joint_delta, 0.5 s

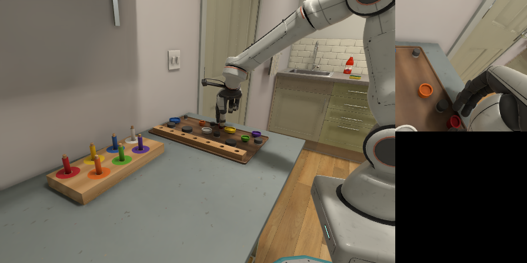R joints 29 16 110 -61 42 73, 545 -369 896, 1 -3 -100, 25 -97 3, 32, tips 22 40 177, 34 93 178, 9 94 178, -14 57 94, -30 55 85. Torso joints 441. Base. Camera 405 593 1248, 24 -89 -39, -96 -27 3

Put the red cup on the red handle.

R499507505488490520493t500506500i500494500m500494500r500500500l500500500 B500500500
